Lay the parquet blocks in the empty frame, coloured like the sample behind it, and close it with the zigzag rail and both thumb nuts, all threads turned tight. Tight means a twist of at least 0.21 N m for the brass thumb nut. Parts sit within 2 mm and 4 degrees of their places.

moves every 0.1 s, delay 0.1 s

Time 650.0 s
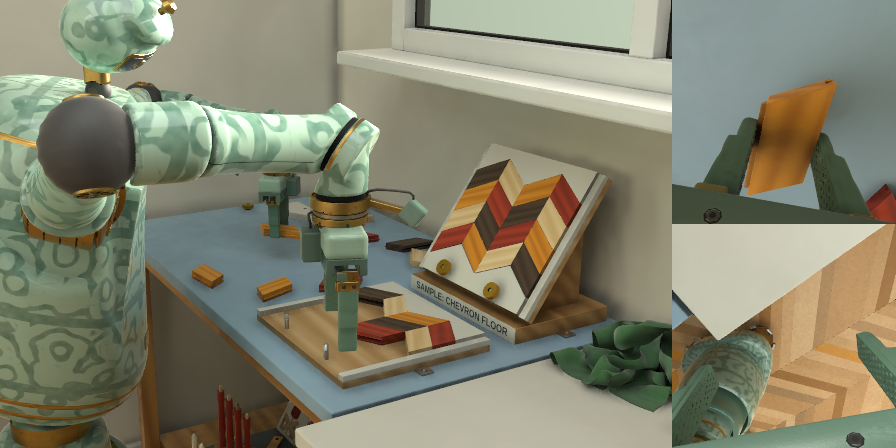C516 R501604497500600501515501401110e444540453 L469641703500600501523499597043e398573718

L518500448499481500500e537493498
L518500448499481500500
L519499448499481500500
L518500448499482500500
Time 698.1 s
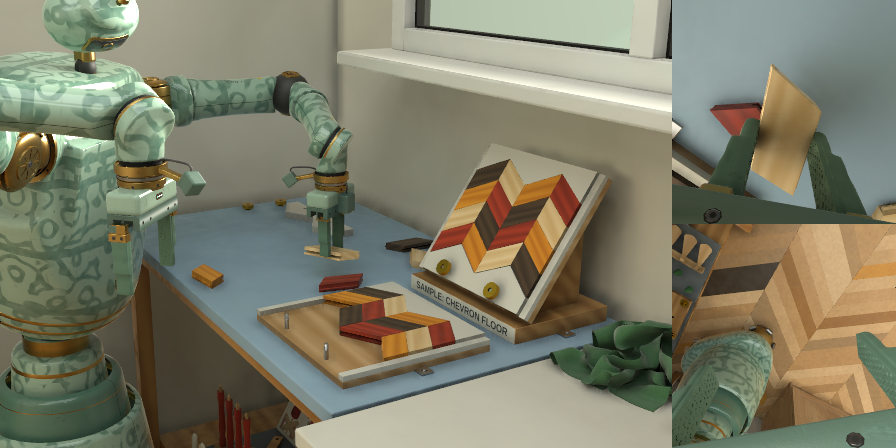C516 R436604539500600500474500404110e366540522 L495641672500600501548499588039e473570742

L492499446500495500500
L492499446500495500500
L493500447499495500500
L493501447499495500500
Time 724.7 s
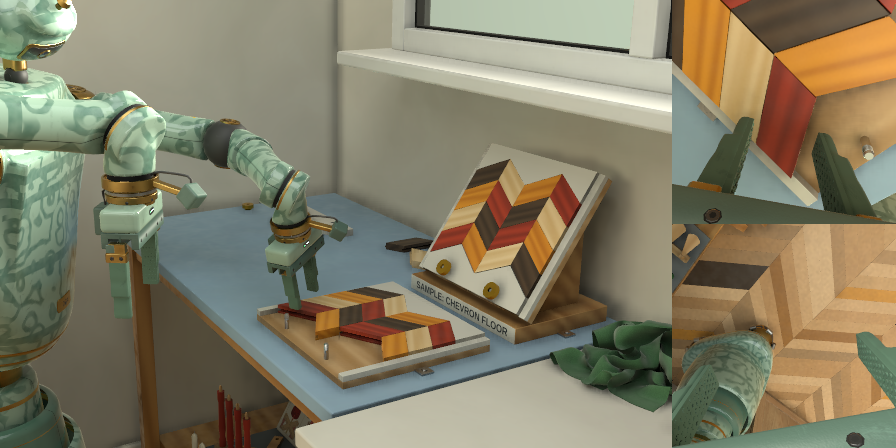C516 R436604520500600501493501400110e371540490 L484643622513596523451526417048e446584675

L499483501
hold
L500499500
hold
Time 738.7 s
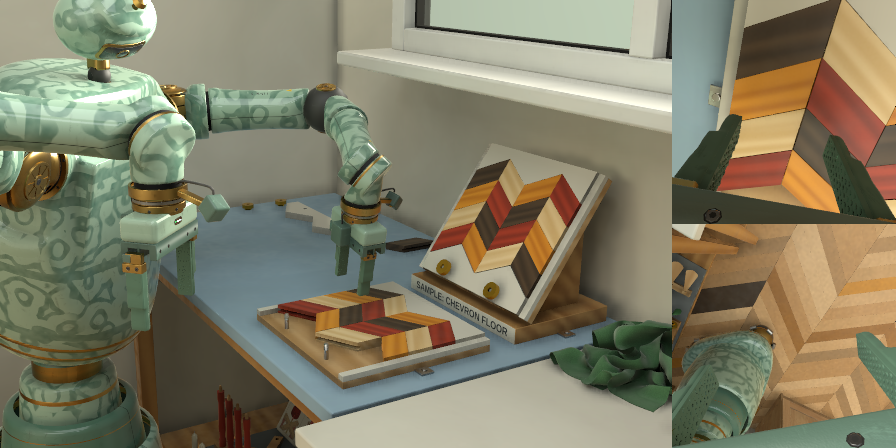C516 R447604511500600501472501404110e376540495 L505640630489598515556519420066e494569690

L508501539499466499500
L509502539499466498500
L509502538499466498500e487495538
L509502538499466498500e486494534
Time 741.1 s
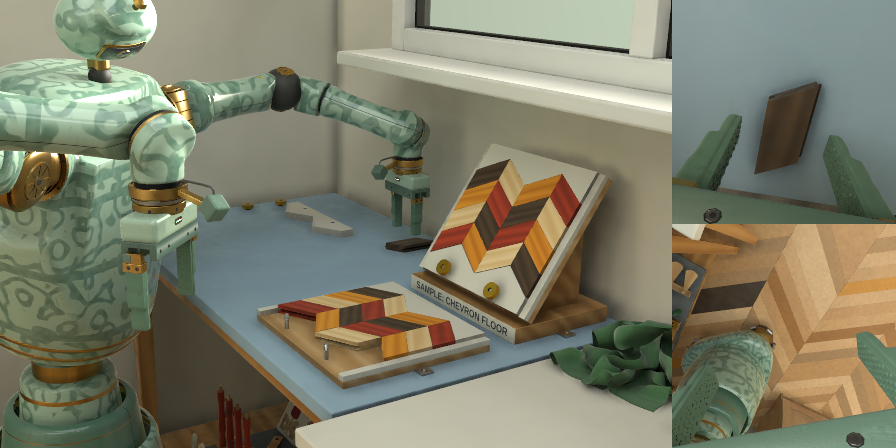C516 R447604511500600501472501404110e376540495 L536645726499600500452500588066e469568740

hold
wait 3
L499500499
hold
hold
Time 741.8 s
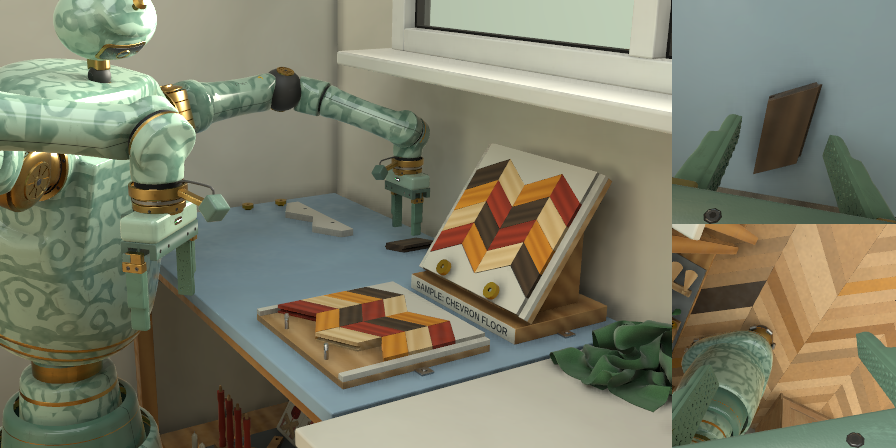C516 R447604511500600501472501404110e377540495 L536645725500600500452500588066e469568740

hold
L504511505
L507523508
L506523506500500499500
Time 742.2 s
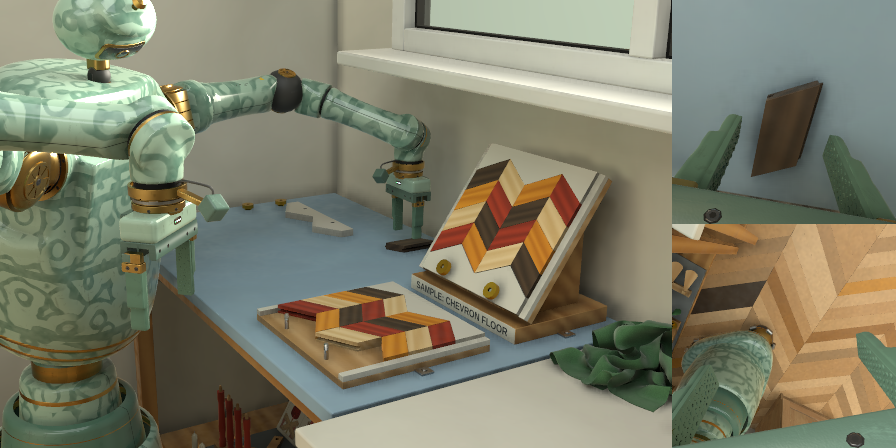C516 R447604511500600501472501404110e377540495 L537648727499600500452500588066e469569739

L503516503
L500508501
L500504500
hold
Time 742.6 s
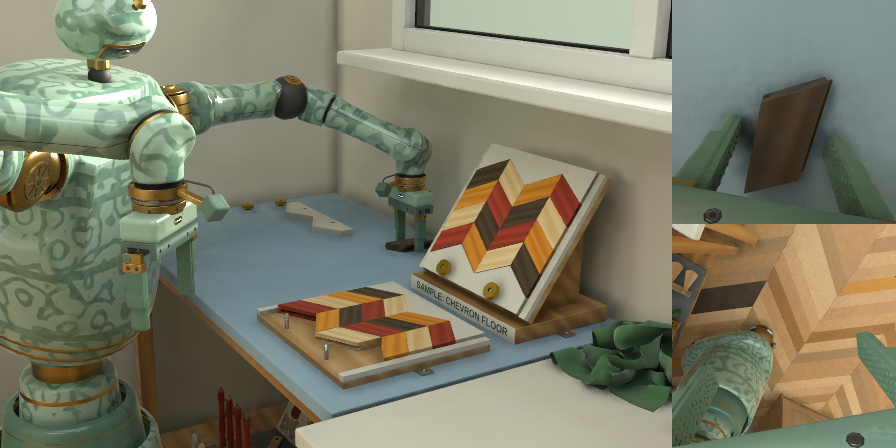C516 R447604511500600501472501404110e376540495 L538655728500600500452500588066e472572737

hold
L499499500500500500464
hold
hold
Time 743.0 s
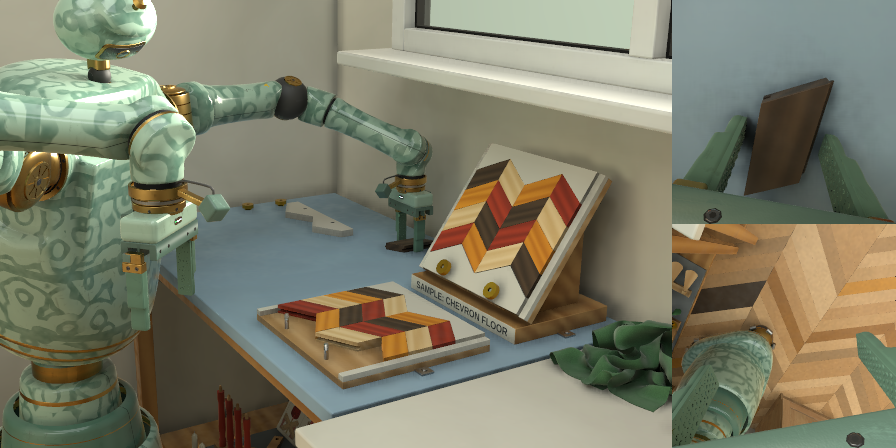C516 R447604511500600501472501404110e377540495 L538655728500600500452500588044e472572737

hold
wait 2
L500486501
L498473498500501500500
L489468484500509500500
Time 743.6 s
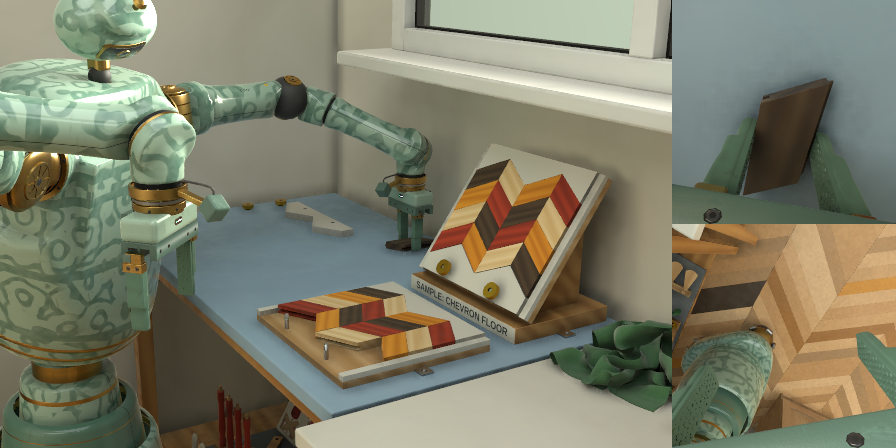C516 R447604511500600501472501404110e377540495 L538653728500600500452500588043e471571738

L481470469501518500500e489486510
L476481459501521500500e492490507
L474493454500521501500e496495503
L474499452500521501500e502497498
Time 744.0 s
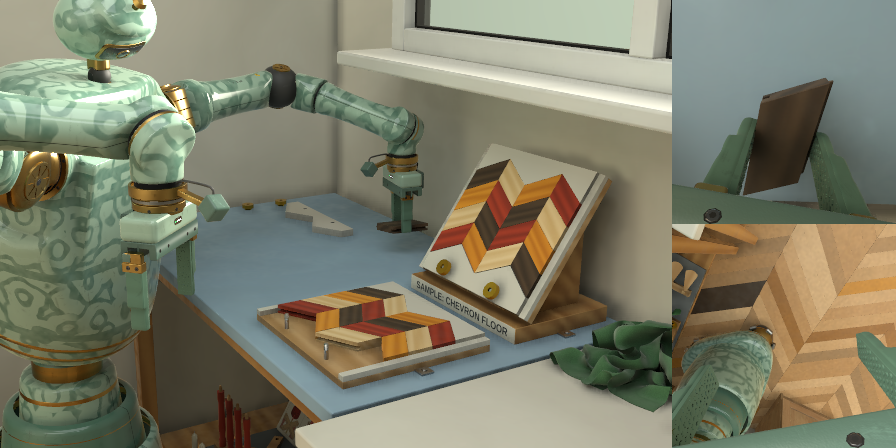C516 R447604511500600501472501404110e377540495 L532641716501600501472500596043e466566742

L475500451500522501500
L477500450499522501500
L478500449499522501500
L479500448500522500500
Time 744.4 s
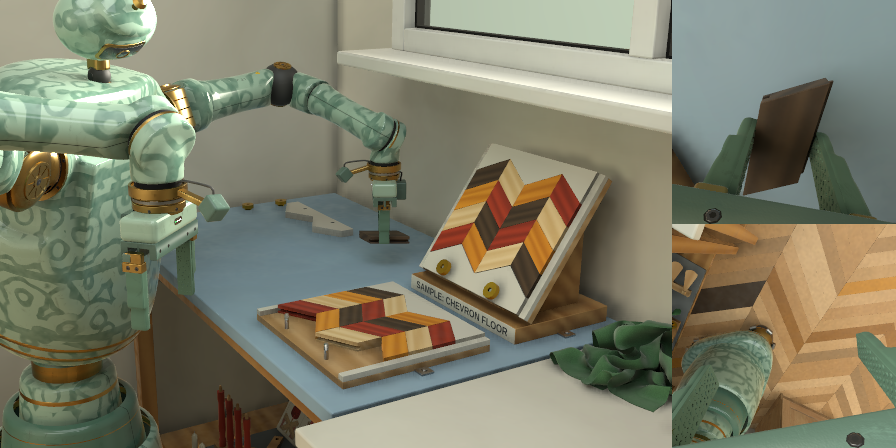C516 R447604511500600501472501404110e377540495 L521641695500600500504500600043e469565740

L480500449500522500500
L481500448499521501500e522493472
L483500448499521501500
L485499448500521500500
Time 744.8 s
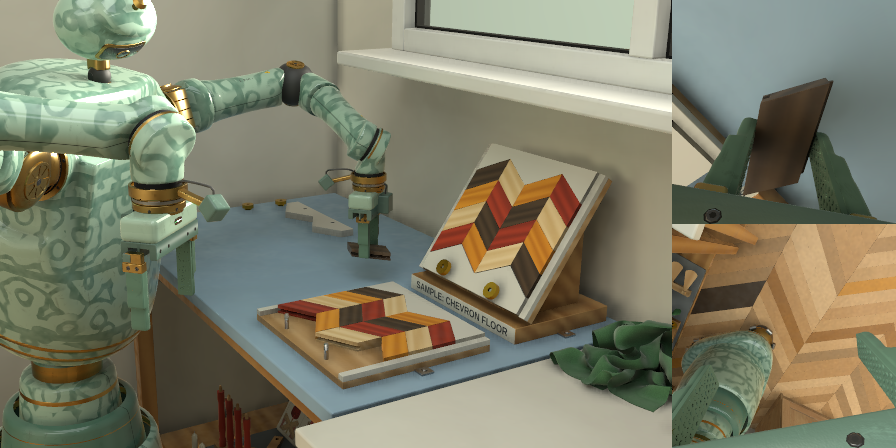C516 R447604511500600500472501404110e377540495 L513641672500600500537500593043e477563730

L486499447500521500500
L487500447499521500500
L489500447499521500500
L490499447500522500500
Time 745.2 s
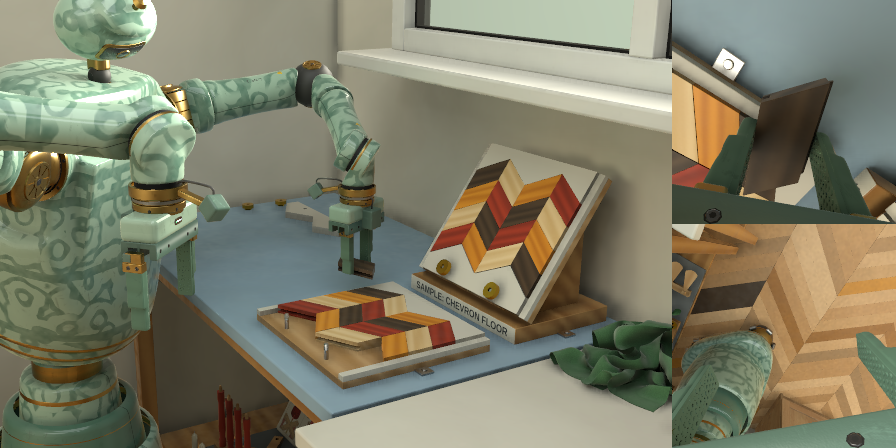C516 R447604511500600500472501404110e377540495 L506641645499600500568500573043e489562708

L492499447500521500500
L493499447499521500500
L494499446499521500500
L496499446499521500500
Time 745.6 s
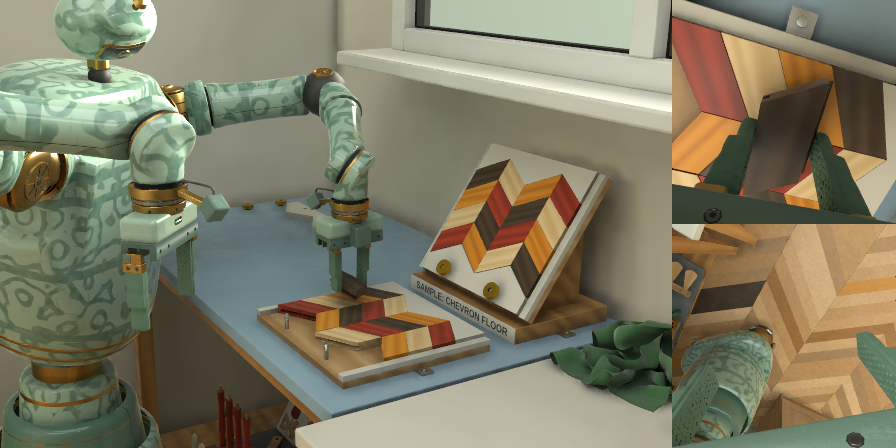C516 R447604511500600500472501404110e377540495 L504641625499600501586500551043e493563692

L498499447499521499500
L499499447500521499500
L500500447500521499500
L502501447499521499500
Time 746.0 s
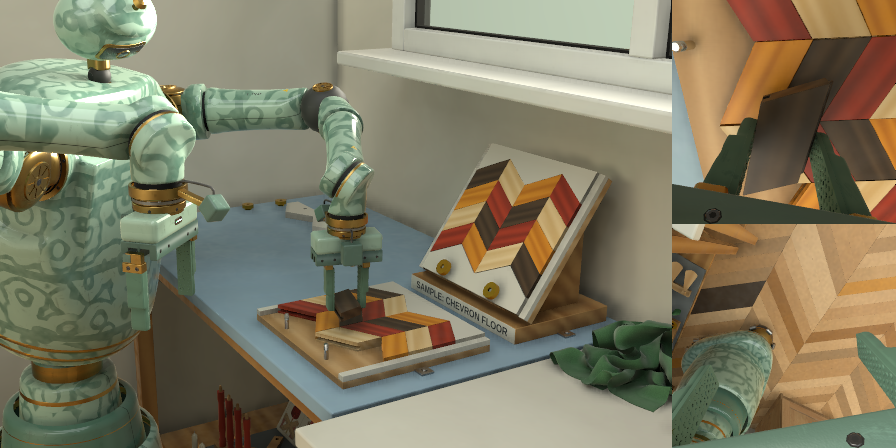C516 R447604511500600500472500404110e377540495 L503641601499600501598501520043e493568670

L504503449499521500500
L504505457499519500500
L504505467499516499500
L503503483499510499500
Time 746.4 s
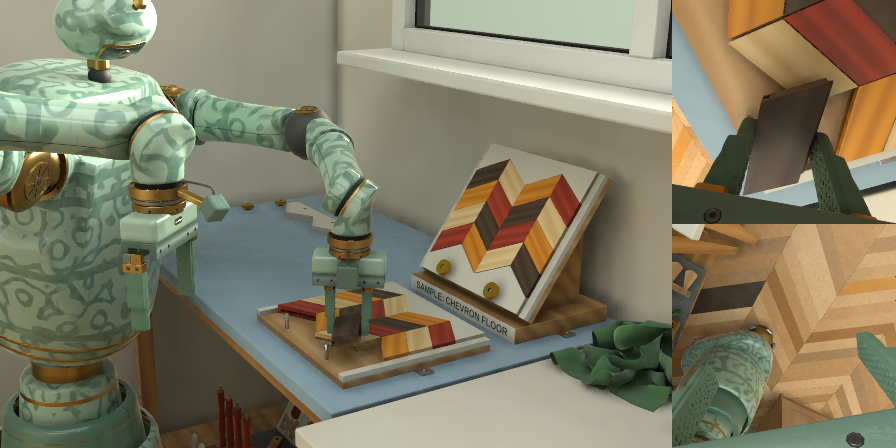C516 R447604511500600501472501404110e377540495 L504643578498600501599502489043e485575647

L502501496
L502499501500500499500
hold
L501501501
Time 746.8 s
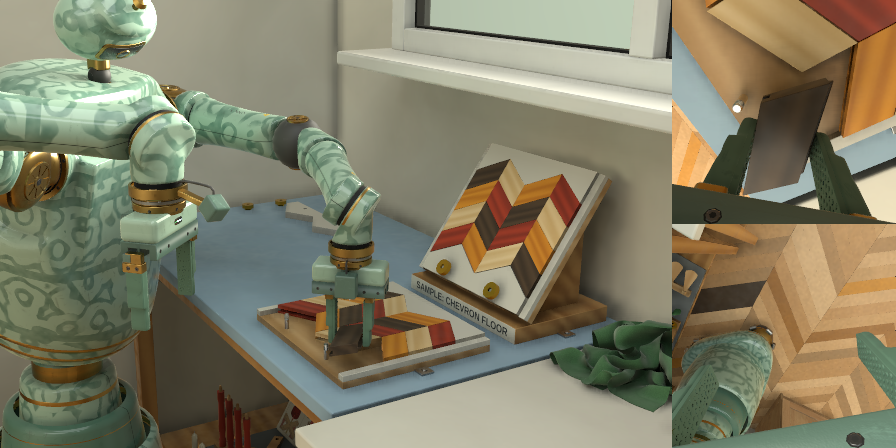C516 R447604511500600501472501404110e377540495 L504643574499600500598501480043e482577641

L502512502
L502522502
L501520501499500500500
L500512501499499500500
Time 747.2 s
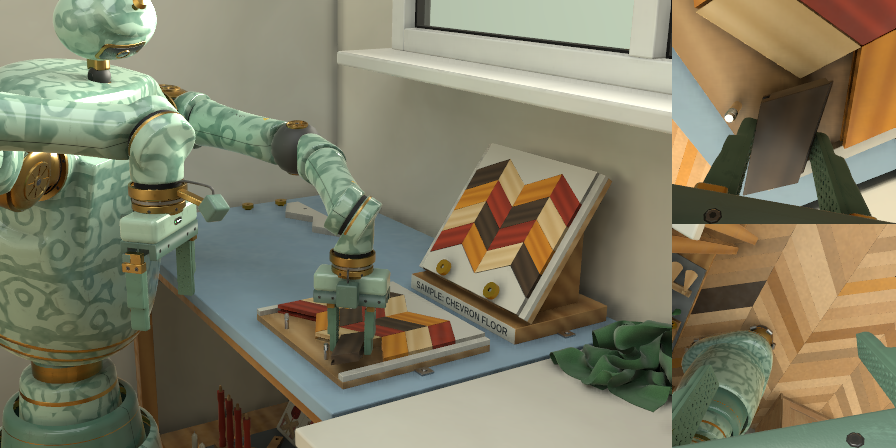C516 R447604511500600501472501404110e376540495 L505648574499600501598501480043e482580641

L503504502500494500500e499499499
L506501503500489500500
L507500502500488499500
L505500502500488500500
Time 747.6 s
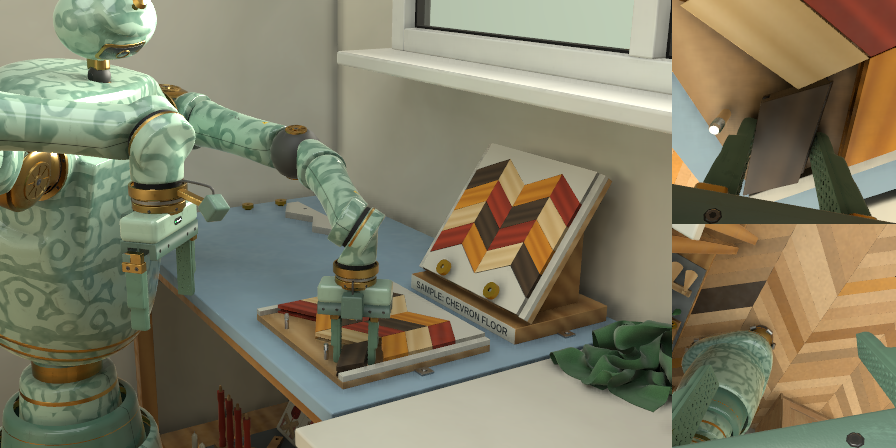C516 R447604511500600501472501404110e376540495 L507652575499600500599501488043e481581641

L503500501500492500500
L501500500500498500510
L501500500500500500505
hold
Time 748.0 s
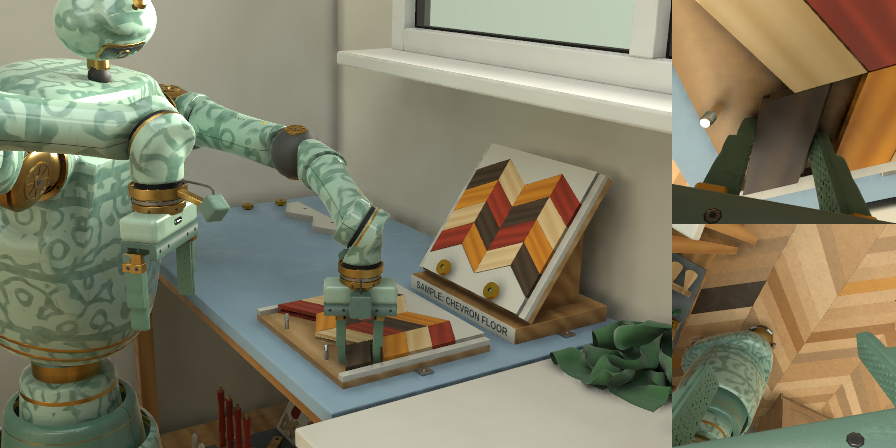C516 R447604511500600501472501404110e377540495 L508652575499600500600501500052e481581640

hold
L499498500500500498500
L499494498500500492500
L500491497500500486500
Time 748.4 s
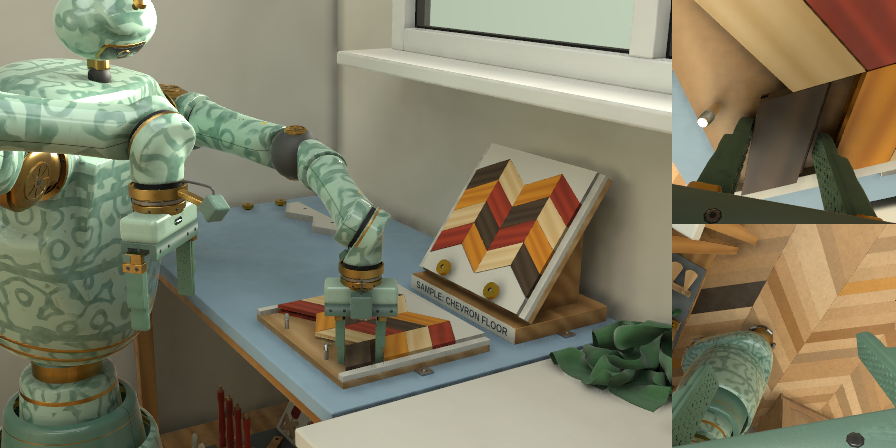C516 R447604511500600501472501404110e377540495 L508652575500600500600500500048e481581641

L500490498500500483500
L501492500500500484500
L506495503500500490500
L511498506
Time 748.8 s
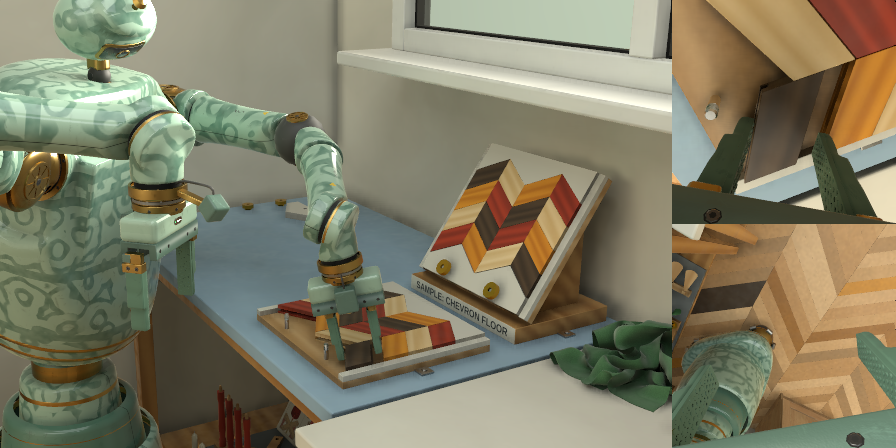C516 R447604511500600501472501404110e377540495 L508648574523597500597477500048e483575643

L512499507
L509500505
L504500503
L501500501
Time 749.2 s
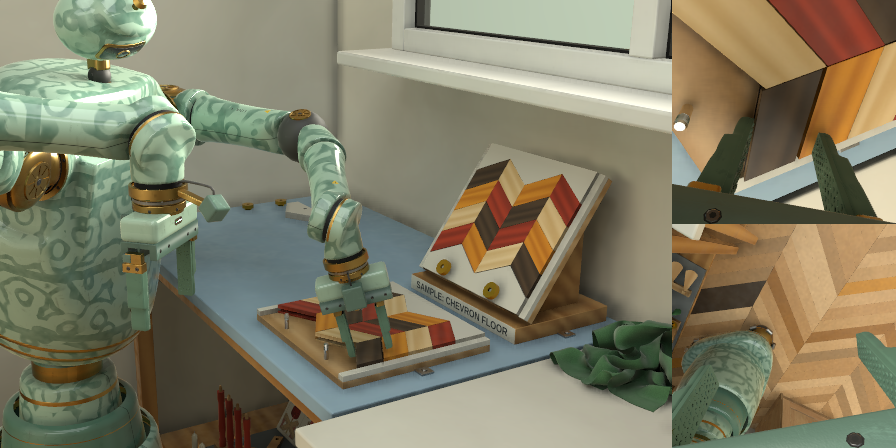C516 R447604511500600501472501404110e377540495 L513648577526597500597474500048e484575645

hold
hold
L494491500e501490500
L490482500
L492475501
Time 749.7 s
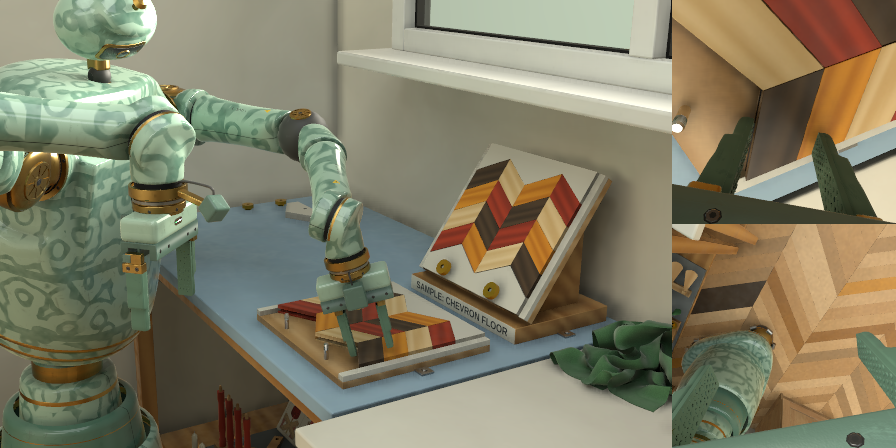C516 R447604511500600501472501404110e377540495 L512647577526597500597474500048e484573645

L496474505500499500510
L497484524500498501500
L496496544500497502500
L495501554500496502500
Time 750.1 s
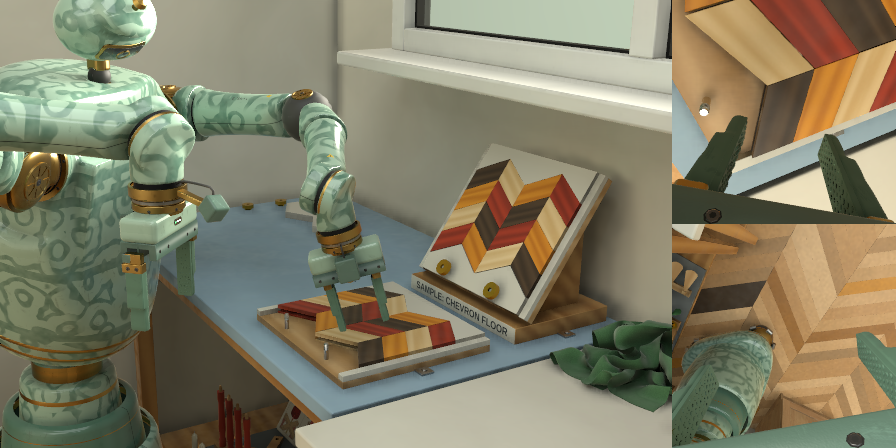C516 R447604511500600501472501404110e376540495 L510638581526597501597474501058e487566651

L495501556500496502500
L494502556501496503500e508488550
L494502556501496503500
L494502557501496502500
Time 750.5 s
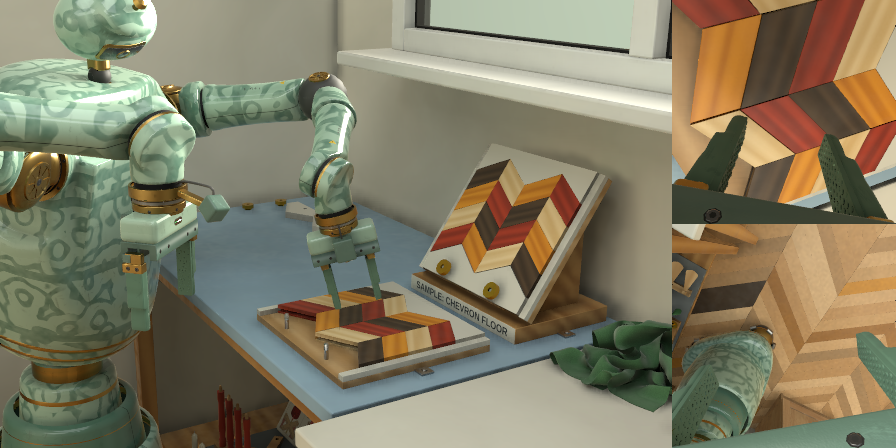C516 R447604511500600501472501404110e376540495 L507638605523597501597477507058e493561673

L494503557500496502500
L494503556500496503500
L495502556501496503500
L495502557501495502500
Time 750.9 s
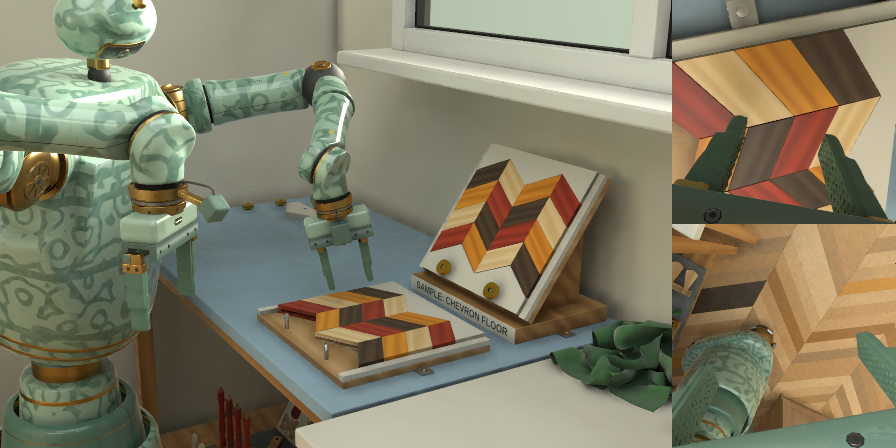C516 R447604511500600501472501404110e377540495 L504639629519598502597480513058e492559696

L494502557500495502500
L494502557500496502500
L494502556500496502500
L494502557501496503500
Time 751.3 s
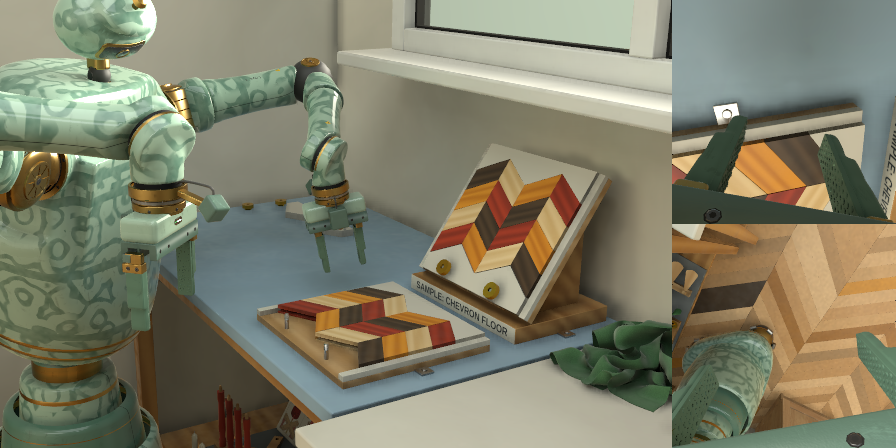C516 R447604511500600501472501404110e377540495 L502639654516599503597483519058e483561720

L494502557501496503500
L494503557500496502500
L494503557500496502500
L494502557500496502500
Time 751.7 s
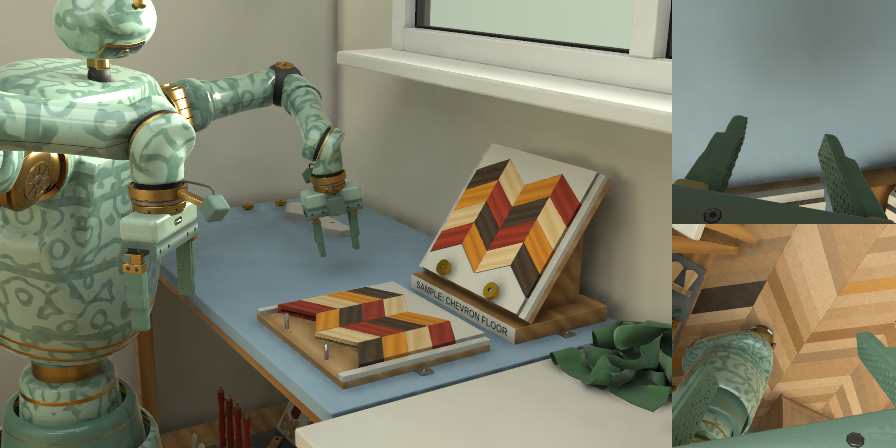C516 R447604511500600501472501404110e377540495 L499640678513599503596487525058e467566742

L494502556500496502500
L494502556501496502500
L494502556501496502500
L493502557500495502500e455517513
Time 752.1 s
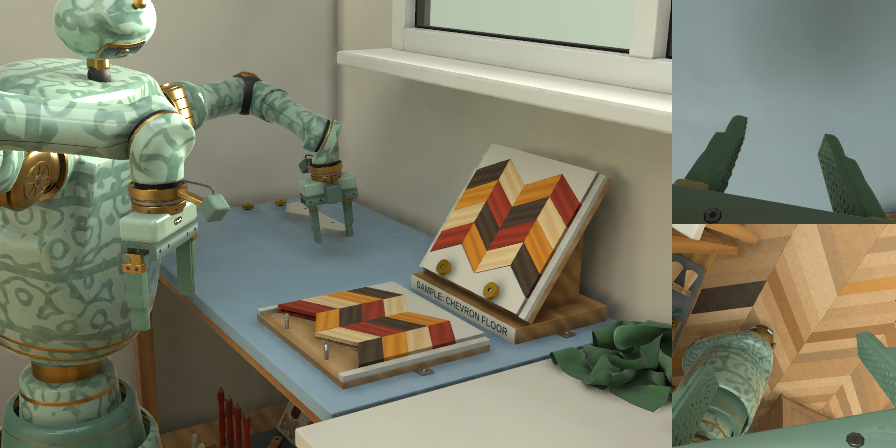C516 R447604511500600501472501404110e376540495 L496641702510599503595490531058e445573755

L494501557500495502500e458517510
L494500556500496502500e463516506
L493500556500496503500e470513503
L494500556500496502500e476511501
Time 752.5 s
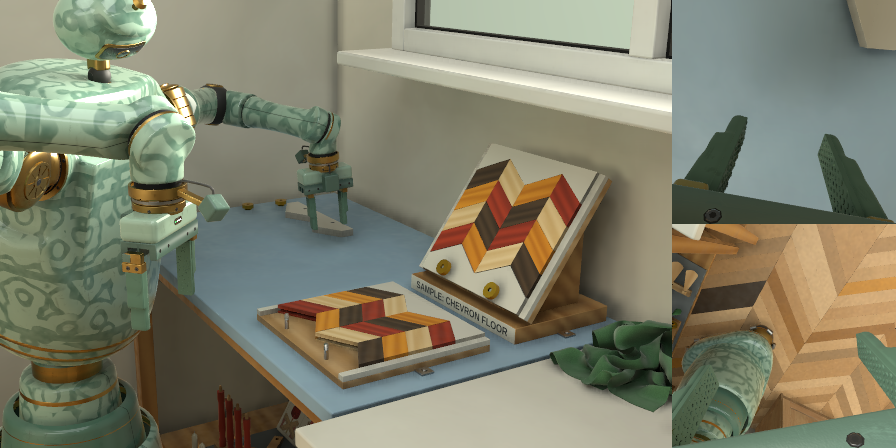C516 R447604511500600501472501404110e376540495 L493641726507600502593493537058e426580760

L494500556500496502500e481509500
L494500557500496502500
L494501557500496502500
L493502556500496502500e495502500
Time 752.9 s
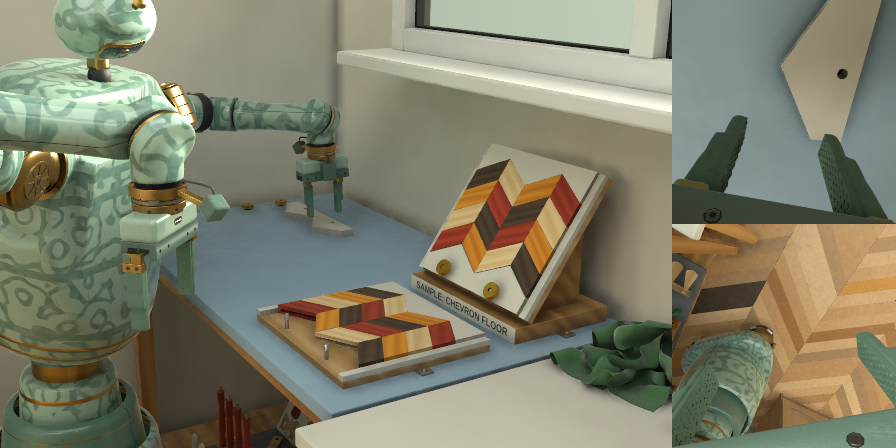C516 R447604511500600501472501404110e377540495 L491641751504600501590496543058e417584760

L494502553500496502500e499505499
L495503546500496501500
L496504535500496501500
L498503520
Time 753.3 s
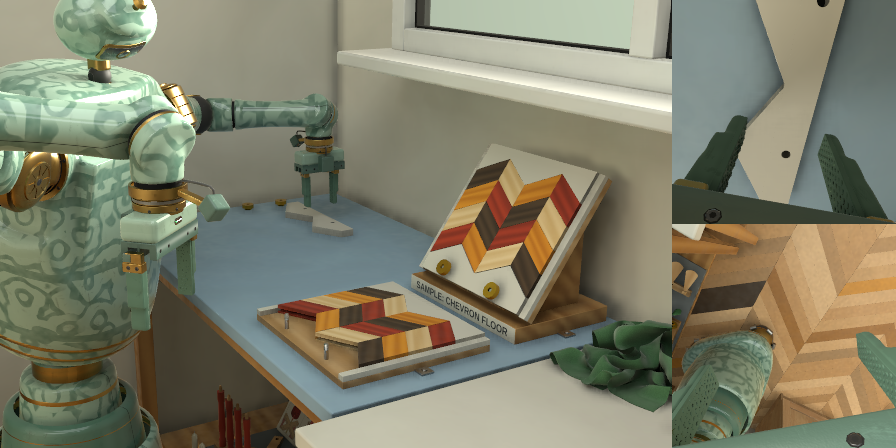C516 R447604511500600501472501404110e376540495 L487643775501600499587500549058e417585760

L500500507
hold
hold
L497515502
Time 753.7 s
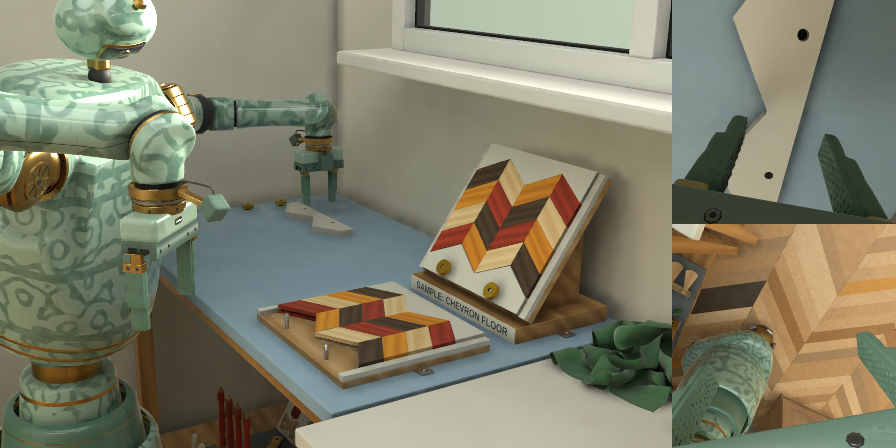C516 R447604511500600501472501404110e377540495 L487643778500600500587500550058e417585760

L495527502500499500500
L497521501e500507499
L499509500
L500503499
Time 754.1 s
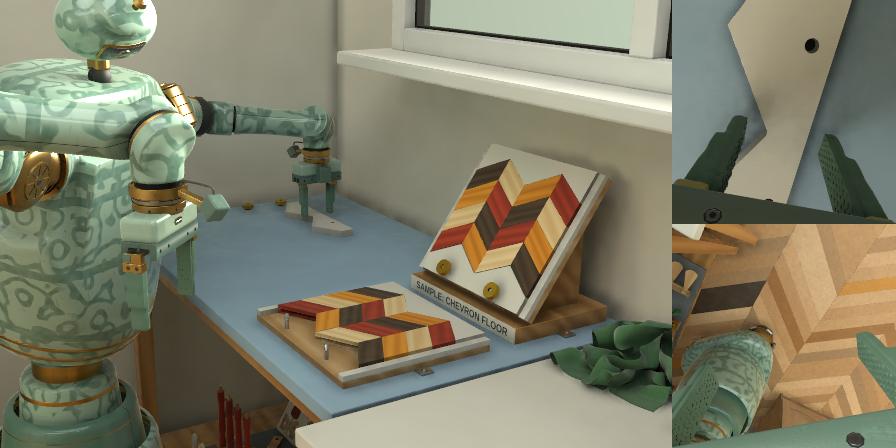C516 R447604511500600501472501404110e377540495 L486651779500600500586500550058e417587759

L500501499
hold
L500500500
L500500500500500500466
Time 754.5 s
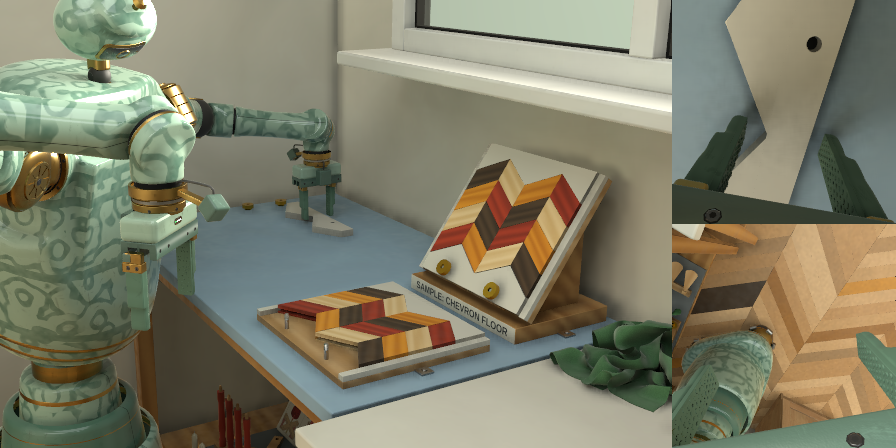C516 R447604511500600501472501404110e376540495 L486652778500600500586500550058e417587759

hold
hold
hold
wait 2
L500486500
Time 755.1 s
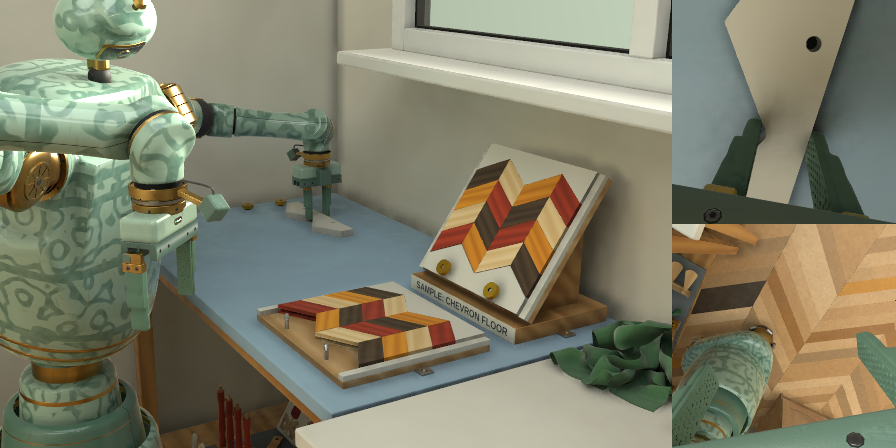C516 R447604511500600501472501404110e377540495 L486652778500600500586500550036e417587759

L499473497500502500500
L498467483500510500500e493495501
L497468468500520500500e490499500
L497479457500524500500e492500500
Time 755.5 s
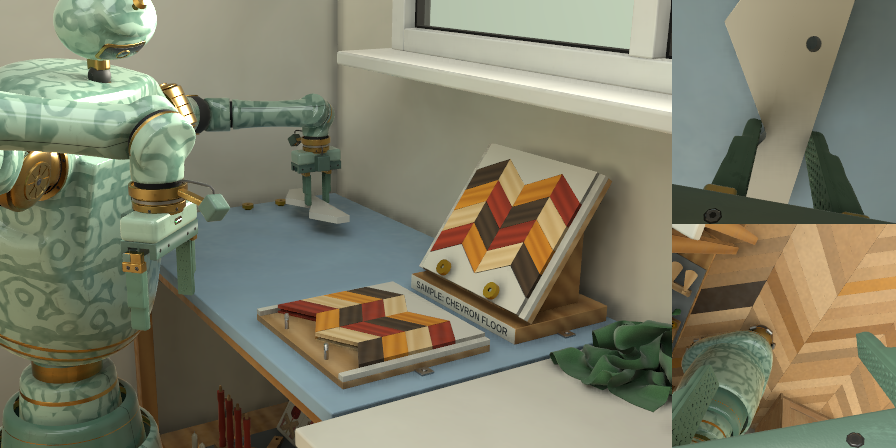C516 R447604511500600501472501404110e377540495 L486641773501600500591499541036e415585760

L497491450500524501500e496500500
L497497447500524501500e500500500
L498499447499525500500e504499500
L498500447499525500500e507496501
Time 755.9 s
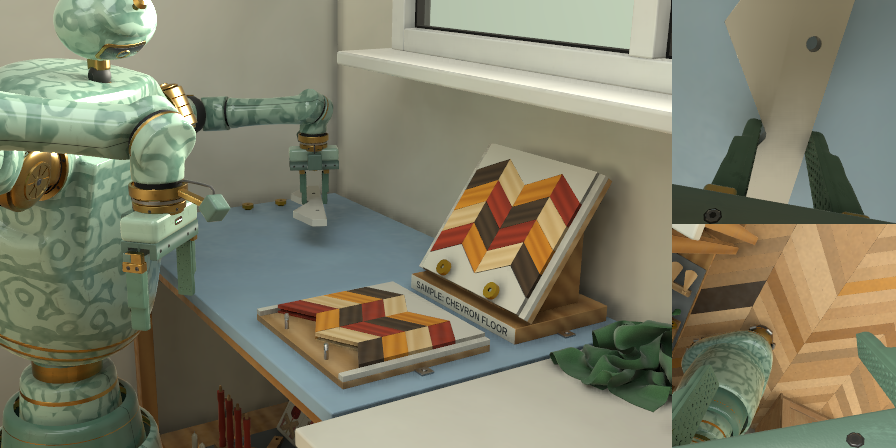C516 R447604511500600501472501404110e377540495 L485637749500600501600500500036e413585760

L498500446500525500500e514496500
L499500446500525501500e520496500
L500499447499524500500e525493499
L500500446499524500500e528491499
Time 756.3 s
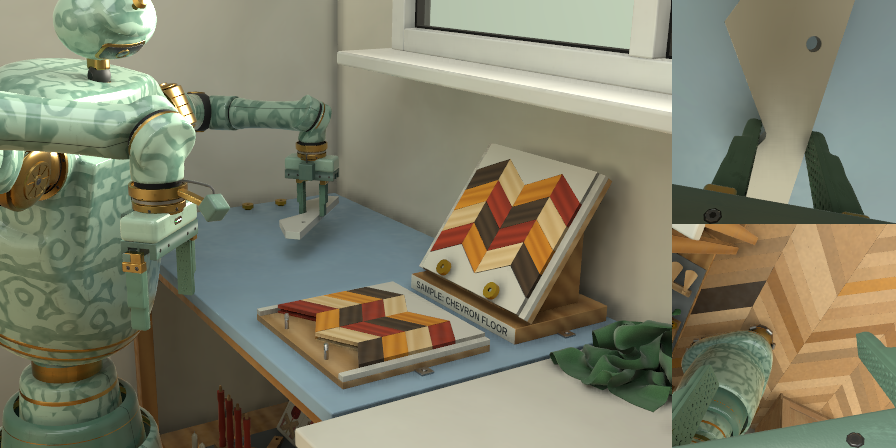C516 R447604511500600501472501404110e377540495 L485637728500600501595500467036e418584760

L500500446499525500500
L501500446499525500500
L501499446500525500500
L501499446500524501500
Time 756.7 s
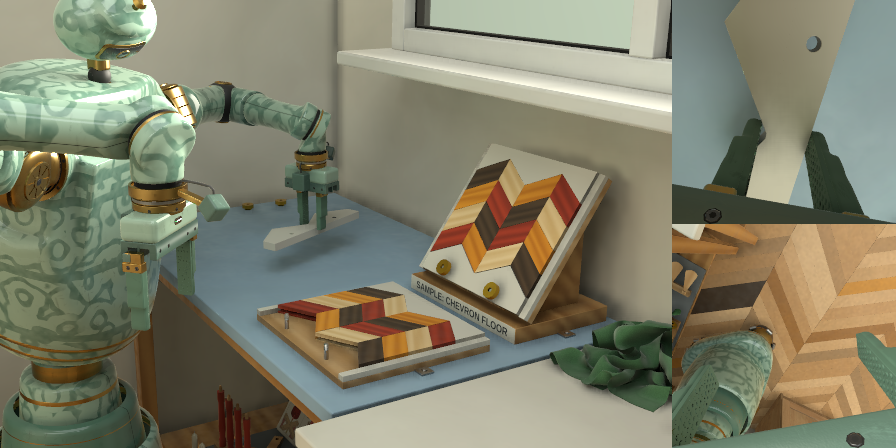C516 R447604511500600500472501404110e377540495 L485637705500600501576500435036e433578758

L502499446499524501500
L502499446499525500500e553476471
L502499446499525500500
L503499446499524500500
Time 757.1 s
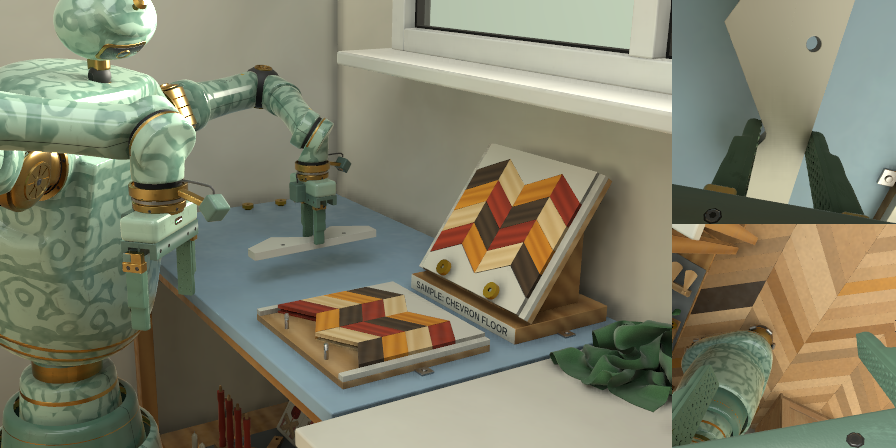C516 R447604511500600500472500404110e377540495 L486637682500600501547501412036e457568749

L503500446499524500500
L504499446499525500500
L504498446499525500500
L504499446500524500500e531493448
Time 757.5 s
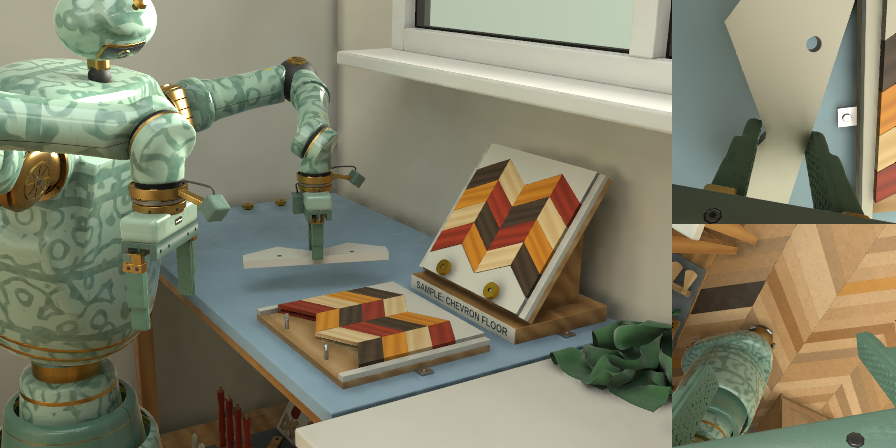C516 R447604511500600500472500404110e377540495 L488637659499600500511501401036e477561730

L505499447500524500500e526496447
L505499447499525500500e520498449
L506499447499525500500e516503450
L506498447499524499500e513507450
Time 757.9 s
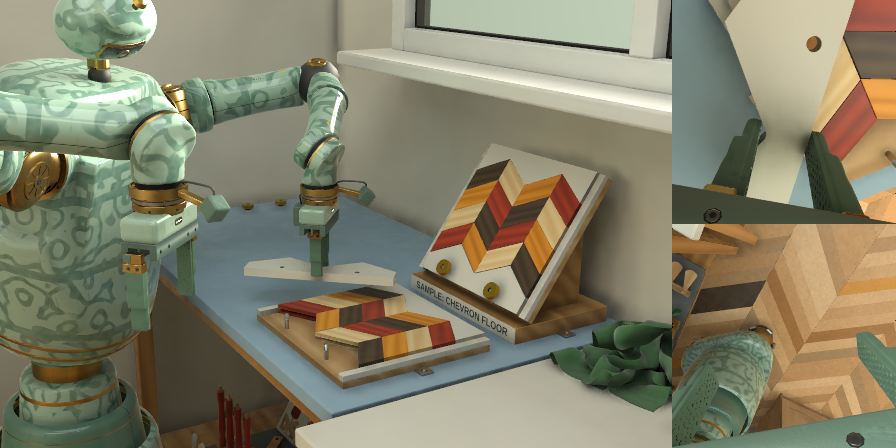C516 R447604511500600500472501404110e377540495 L491637636499600501474501403036e489560707

L506499447499524499500e509508450
L507499447499524500500e505508451
L508499447499525500500
L508502448500525500500
